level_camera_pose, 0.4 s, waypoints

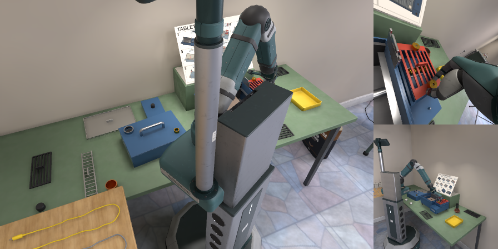R 411 802 1094, 2 100 -1, 59 -1 81, 15, tips 16 25 125, 16 65 126, 7 45 70. Base. Camera 960, -2 69 72, 100 3 0
R603701524502600499559499581015t500500500i500500500m500500500 B500500500

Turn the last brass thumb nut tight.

R603701524502600499559499580006t484507500i515493500m500500499
